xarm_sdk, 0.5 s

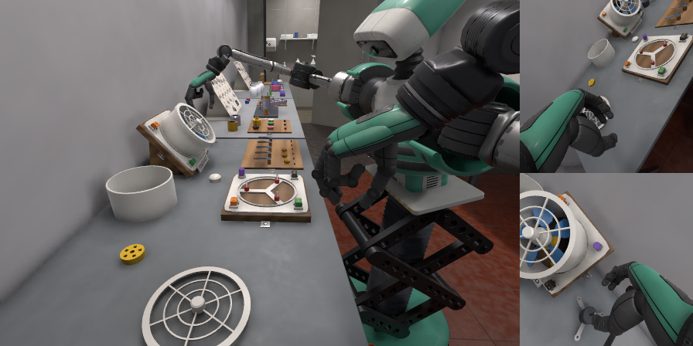R 640 -412 1028, 1 2 -100, 97 22 1, 53, tips 15 13 124, 24 81 125, 6 81 126, -10 40 66, -22 39 60. L 366 357 1048, 0 -1 -100, -82 58 0, 24, tips 15 -27 124, 24 -67 125, 6 -66 125, -10 -41 66, -21 -39 60. Camera 523 656 1237, -9 -90 -43, -99 11 -1
right.set_servo_cartesian([640.5, -412.0, 1028.4, 179.3, -1.1, 102.9])
right.set_gripper_position(468)
right.move_thumb(15.0, 12.9, 124.5)
right.move_index(23.9, 80.5, 125.4)
right.move_middle(6.2, 81.0, 125.7)
right.move_ring(-10.1, 40.3, 66.2)
right.move_little(-21.6, 39.2, 59.5)
left.set_servo_cartesian([365.7, 357.1, 1048.3, -179.9, -0.5, -125.4])
left.set_gripper_position(213)
left.move_thumb(14.8, -27.4, 124.3)
left.move_index(24.2, -66.7, 125.4)
left.move_middle(6.2, -66.3, 125.3)
left.move_ring(-9.9, -40.7, 65.5)
left.move_little(-21.3, -39.1, 60.0)

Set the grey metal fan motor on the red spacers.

right.set_servo_cartesian([657.6, -448.0, 930.7, 179.4, -0.7, 100.3])
right.set_gripper_position(489)
right.move_thumb(15.1, 11.3, 124.4)
right.move_index(23.8, 81.5, 125.4)
right.move_middle(6.1, 82.3, 125.7)
right.move_ring(-10.4, 40.4, 65.8)
right.move_little(-21.3, 39.4, 58.7)
left.set_servo_cartesian([365.5, 357.0, 1048.3, -179.9, -0.5, -125.4])
left.set_gripper_position(215)
left.move_thumb(14.9, -26.8, 124.3)
left.move_middle(6.1, -66.7, 125.3)
left.move_little(-21.3, -39.4, 59.7)
